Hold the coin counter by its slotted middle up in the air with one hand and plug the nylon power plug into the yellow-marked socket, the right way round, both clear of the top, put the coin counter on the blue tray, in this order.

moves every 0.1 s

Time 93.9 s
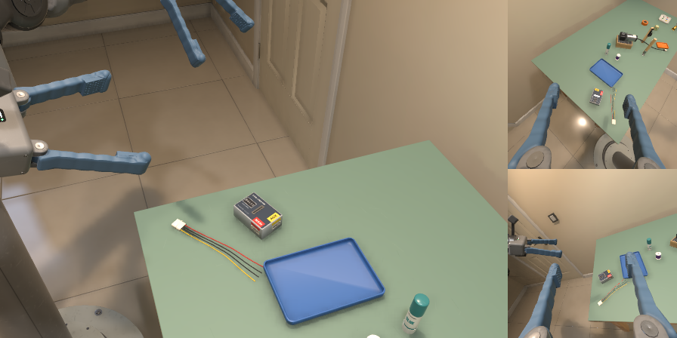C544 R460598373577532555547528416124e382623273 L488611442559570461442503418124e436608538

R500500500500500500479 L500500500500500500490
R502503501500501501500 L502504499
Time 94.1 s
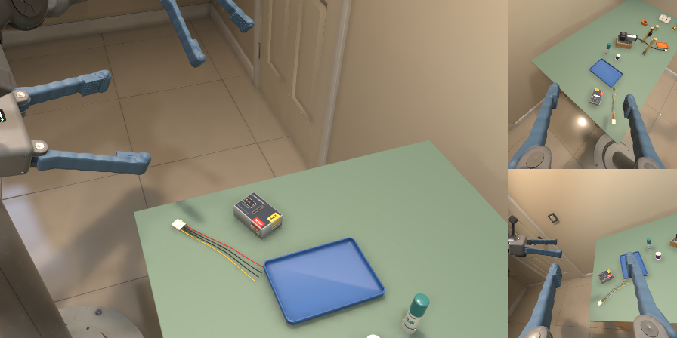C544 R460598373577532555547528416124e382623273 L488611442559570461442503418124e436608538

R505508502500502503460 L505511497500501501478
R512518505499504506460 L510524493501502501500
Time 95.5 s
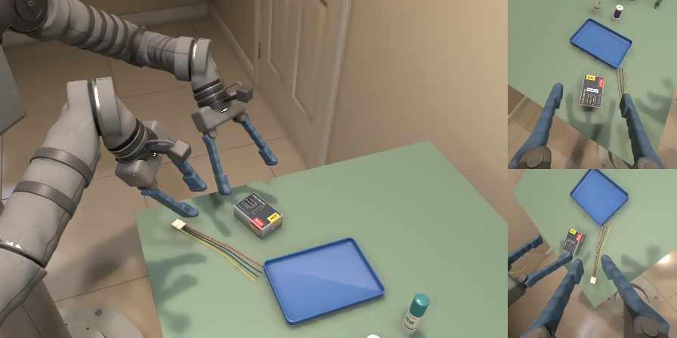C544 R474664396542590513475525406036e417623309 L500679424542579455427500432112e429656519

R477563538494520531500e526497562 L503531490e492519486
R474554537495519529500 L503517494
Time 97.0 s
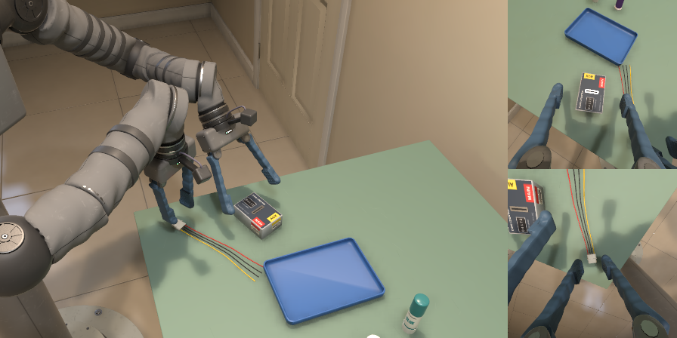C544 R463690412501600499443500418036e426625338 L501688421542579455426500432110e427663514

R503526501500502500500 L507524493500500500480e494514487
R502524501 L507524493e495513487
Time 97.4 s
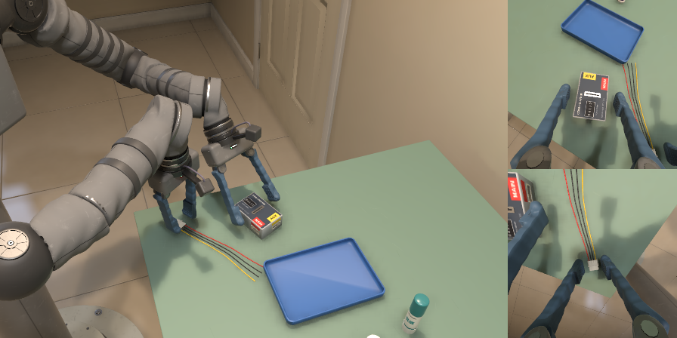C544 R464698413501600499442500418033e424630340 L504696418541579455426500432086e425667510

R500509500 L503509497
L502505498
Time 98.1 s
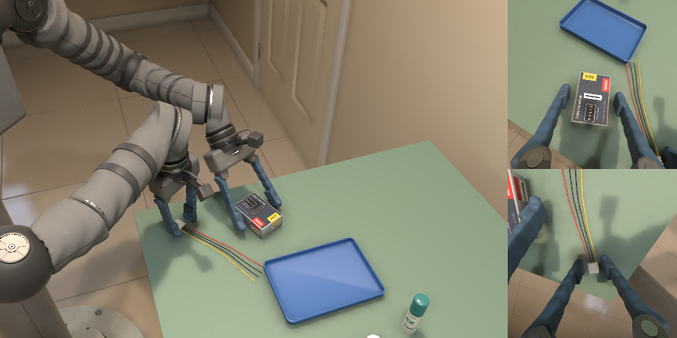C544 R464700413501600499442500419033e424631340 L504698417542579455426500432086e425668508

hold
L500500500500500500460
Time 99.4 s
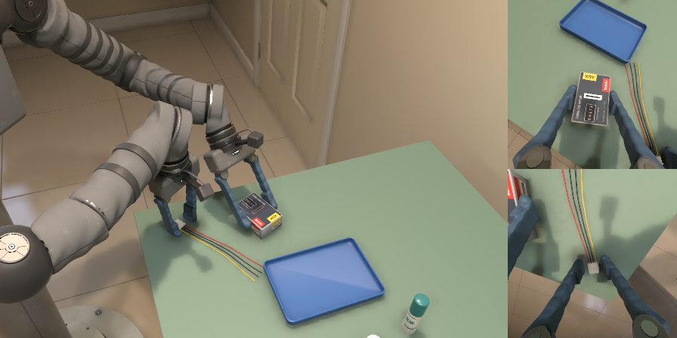C544 R464700413501600499442500419033e424631340 L504698417542579455426500432059e425668508

R500503499500501500500
R500505499
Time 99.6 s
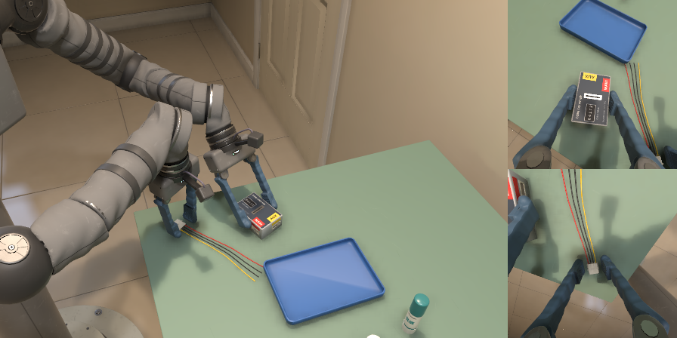C544 R464701413501600499442500419033e424632340 L504698417542579455426500432059e425668508

R500506500
R500507500
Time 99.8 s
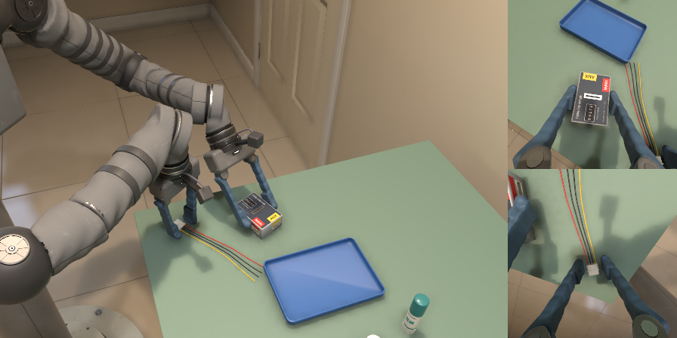C544 R464702413501600499441500419032e423632340 L504698417542579455426500432059e425668508

R500507500
R500500500
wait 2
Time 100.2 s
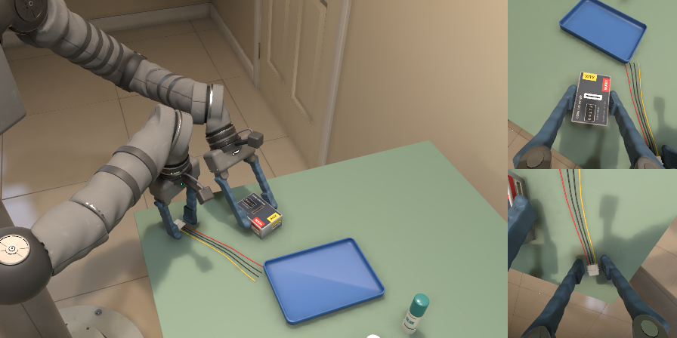C544 R464702413501600499441500419033e423632340 L504698417542579455426500432059e425668508

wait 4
R500501500500499500467
hold
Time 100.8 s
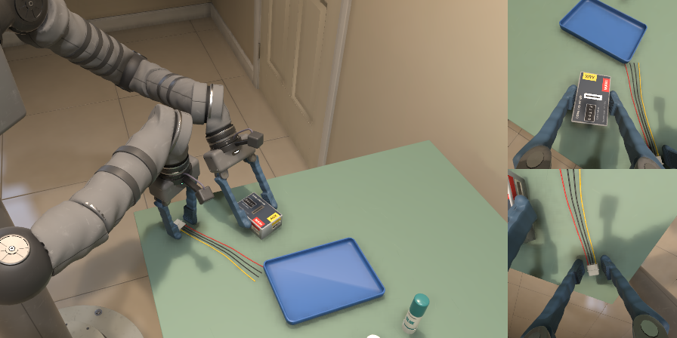C544 R464702413501600499442500419033e423632340 L504698417542579455426500432059e425668508

hold
hold
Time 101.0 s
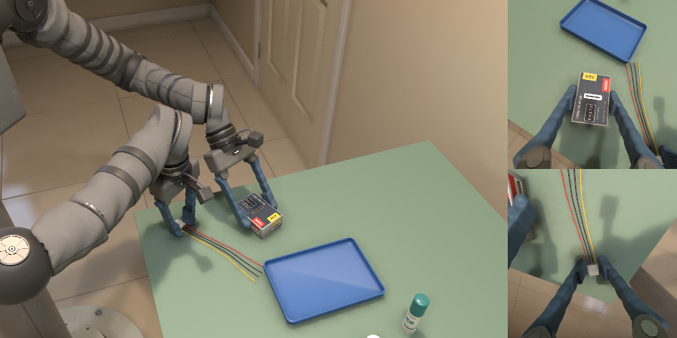C544 R464702413501600499442500419021e423632340 L504698417542579455426500432059e425668508

R500500500
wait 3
R500497500 L500497500
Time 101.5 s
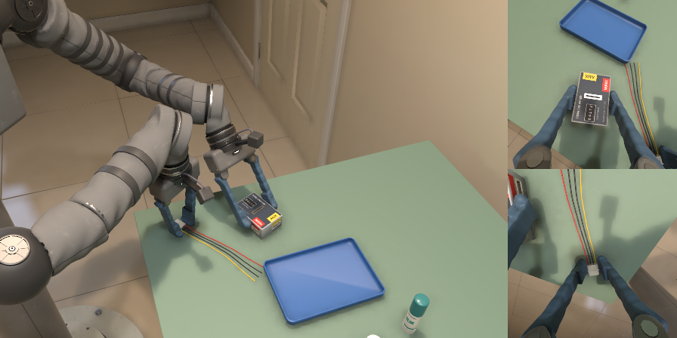C544 R464702413501600499442500419021e423632340 L504698417542579455426500432059e425668508

R500493500 L500492500
R503487498501502500500 L499484498501502499500
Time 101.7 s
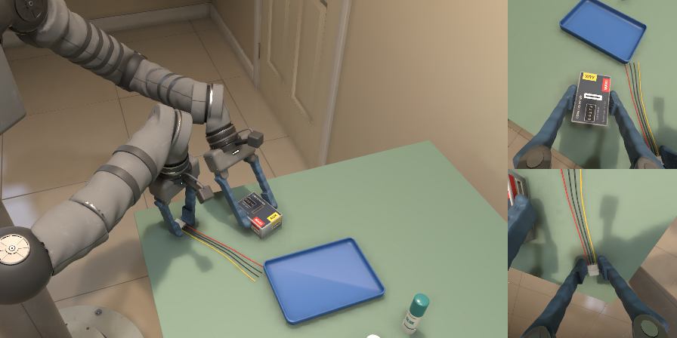C544 R464701413501600499442500419021e423632340 L504698417542579455426500432059e425668508

R506481495502504499500 L498476495502505498500
R514474489503509498500 L496466490505510497500e524486500
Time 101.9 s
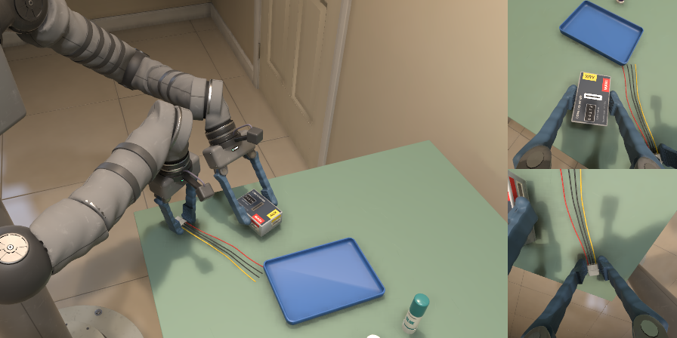C544 R465698412502600500441501420021e424630339 L504694417541579455425501434059e427666509

R521469483505514497500 L495458486507515495500e532481498
R531464474507520496500 L492451481510521494500e540476494
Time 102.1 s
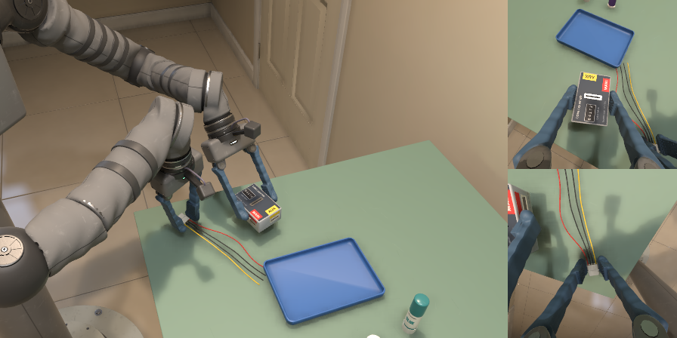C544 R468694410504600502435504424021e424628336 L503688415540579455421505439059e432663509

R538462467510524496500 L489448477512526492500e546471491
R545461460511528494500 L487446476513530491500e548469486
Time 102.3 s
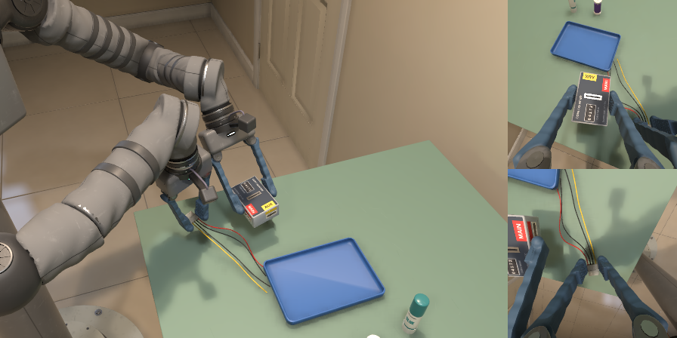C544 R473687405506600506426509433021e424625330 L502679411537581454413513452059e439659507

R548462454512531494500 L486448476514531491500
R549461451512532493500 L486455480512528492500
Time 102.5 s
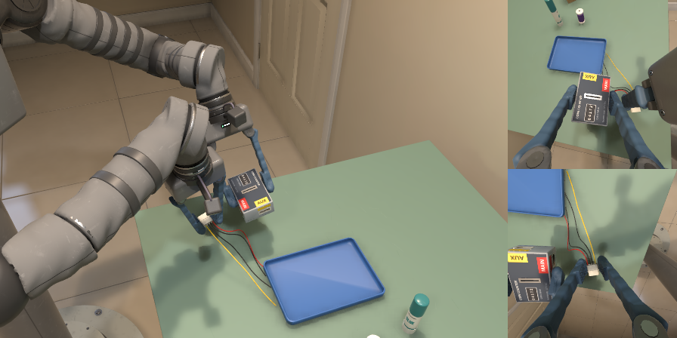C544 R479683400510599510418514444021e423622324 L500673408535582455409519464059e447654505

R546462450512531493500 L487462484510523493500
R541464456510528493500 L490472489508517495500
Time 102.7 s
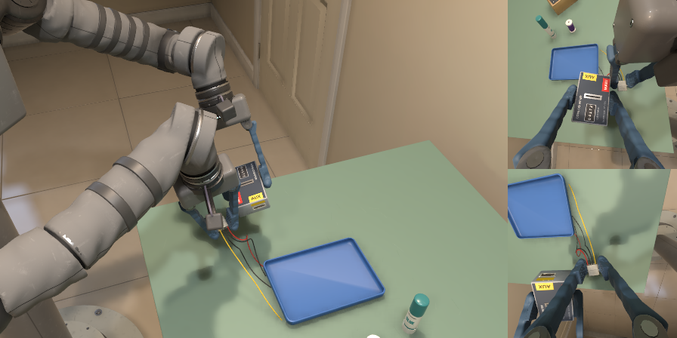C544 R488675390517597516409522465021e422620318 L499663404533584456406528482060e453649502

R538466461509525495500 L486483490506515498500
R528473476508520497500 L494489496
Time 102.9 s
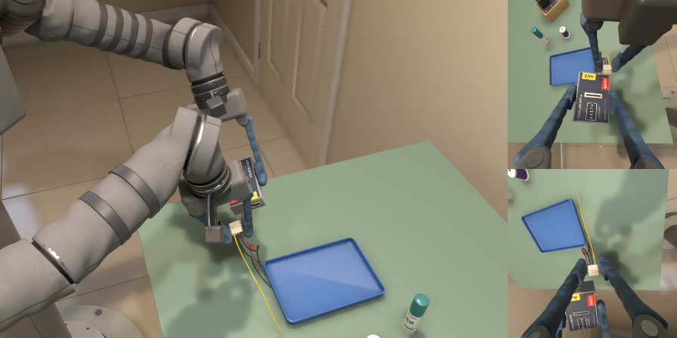C544 R494670384522596518406526477021e421618314 L496661403531585456405530490059e456646501

R519478489505515497500
R510485499503509497500
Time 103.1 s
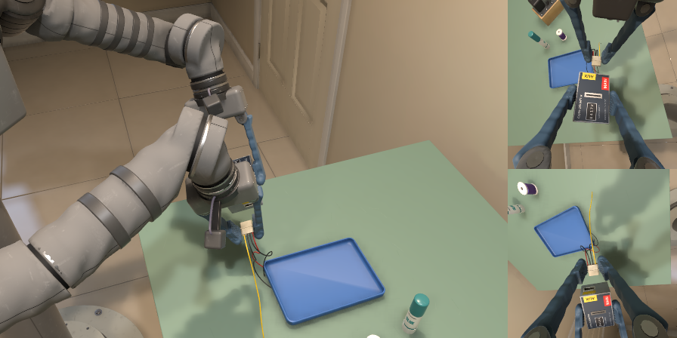C544 R499665380526594519405529491021e420616312 L495659402529585456405530496059e457645500

R505491506
R502495510501502499500
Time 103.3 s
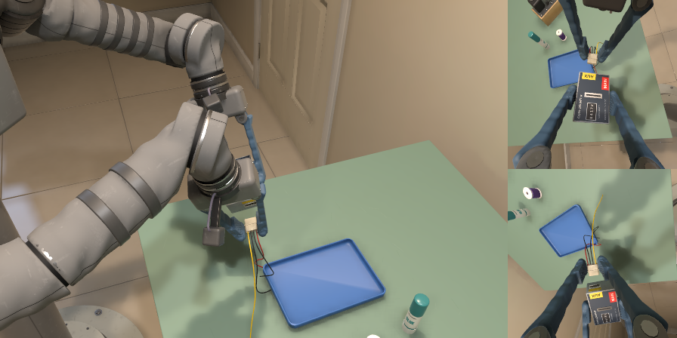C544 R500663380528594519405530495021e421615312 L495659402529585456405530496059e457645500

R500497509
hold
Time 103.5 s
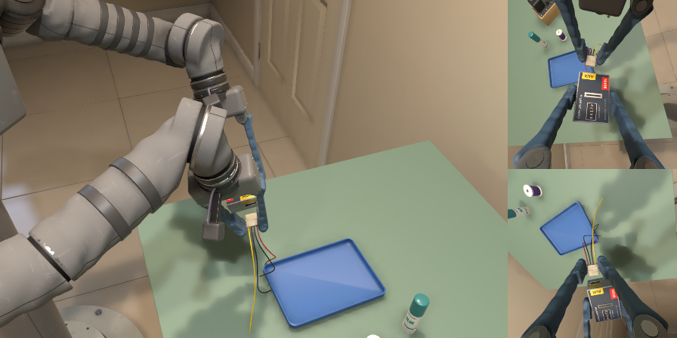C544 R501662382529594520405530496021e421615313 L495659402529585456405530496059e457645500

hold
hold
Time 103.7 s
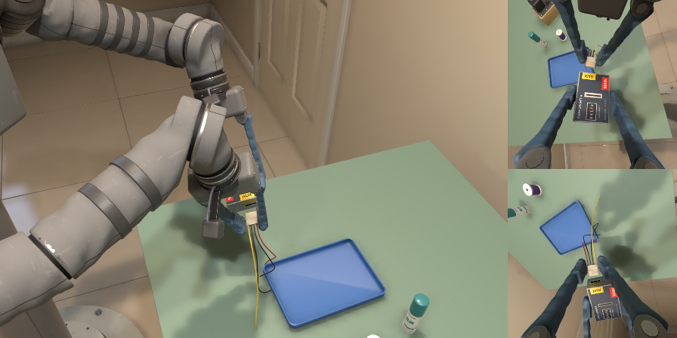C544 R501662382529594520405530496021e421615314 L495659402529585456405530496059e457645500

R500500501
hold
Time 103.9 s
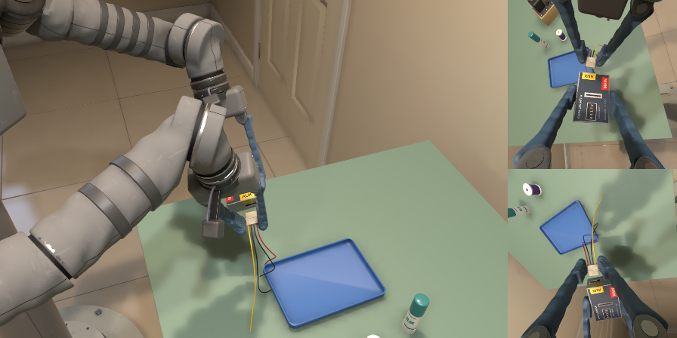C544 R501662382529594520405530496021e421615314 L495659402529585456405530496059e457645500

hold
hold
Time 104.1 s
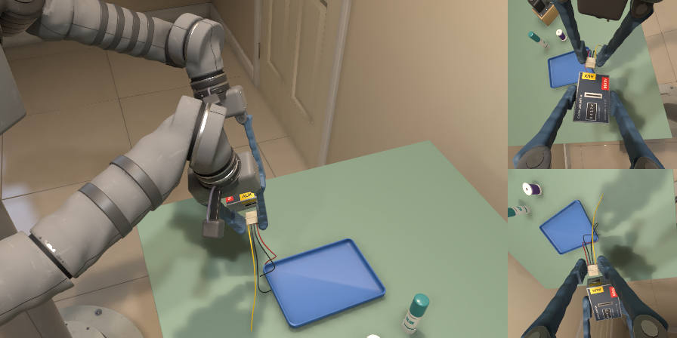C544 R501662383529594520405530496021e421615314 L495659402529585456405530496059e457645500

hold
hold
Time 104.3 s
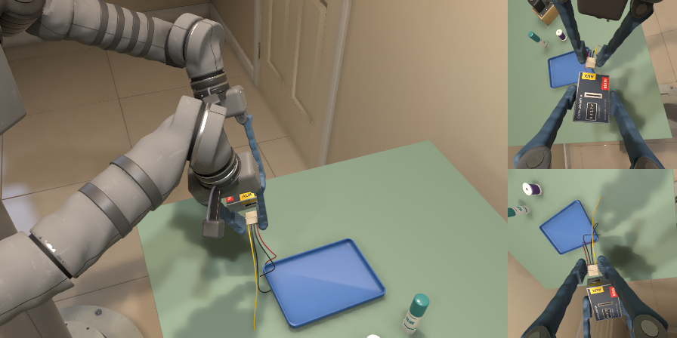C544 R501662383529594520405530496021e421615314 L495659402529585456405530496059e457645500

hold
hold
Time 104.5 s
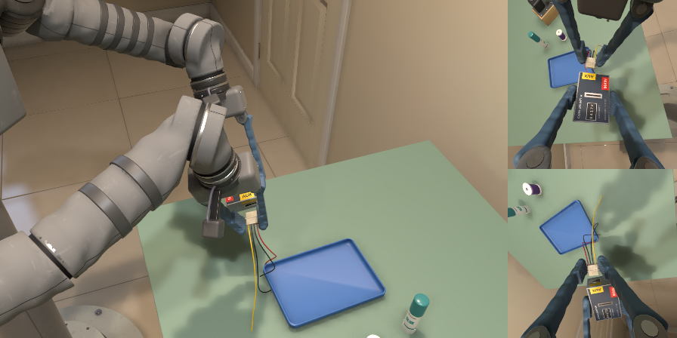C544 R501662383529594520405530496021e421615314 L495659402529585456405530496059e457645500

R500499500 L500499500
R499497500 L500496499
R499493500500499500500 L499492499
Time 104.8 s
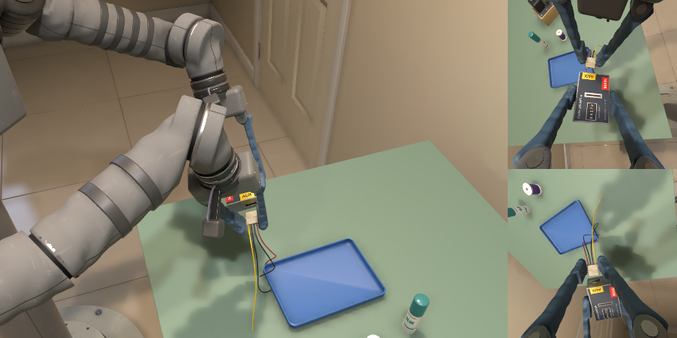C544 R500662383529594520405530496021e421615314 L495659402529585456405530496059e457645500

R499486499501497499500 L498484498
R499480499502496499500 L496478498e510488496
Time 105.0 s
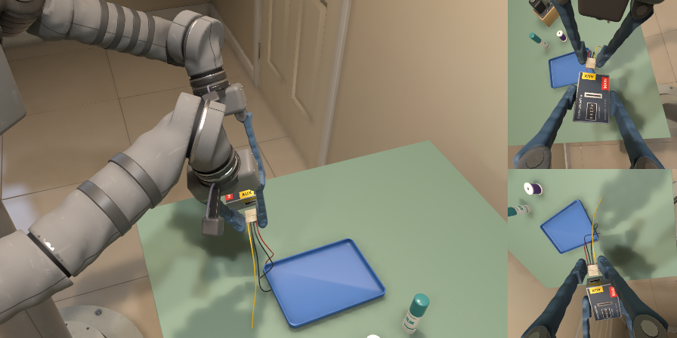C544 R500660383529594520405530495021e421614313 L495657402529585456405530496059e458643500

R498476498503496499500 L496473498
R498475499503496499500 L495473498
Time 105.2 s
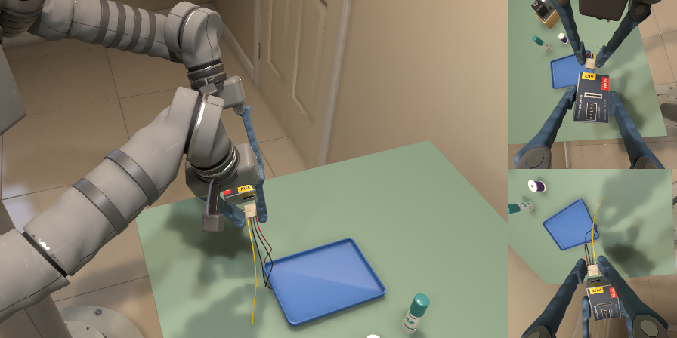C544 R500656382529593522405531493021e421612312 L494652401529585456405530496059e460641499

R499479498502496500500 L496477498
R499485499502497500500 L497483498
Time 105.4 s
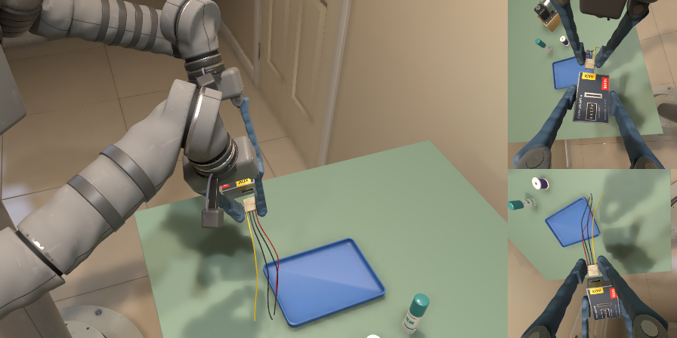C544 R500652382529593524406532491021e421611311 L494648401529585456405530496059e462638499

R500491499
hold
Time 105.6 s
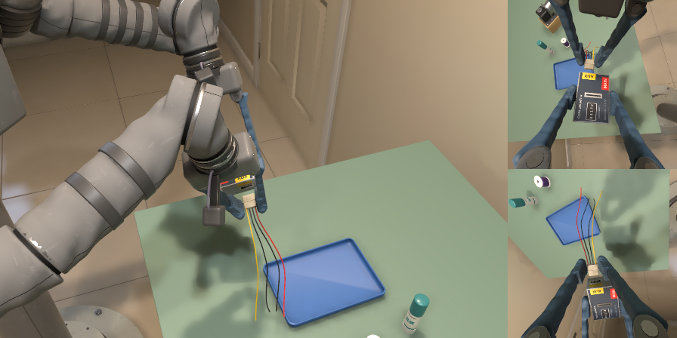C544 R500651382528593525406531490021e421610311 L493646401529585456405530496059e463636498

L500498500
R500500500
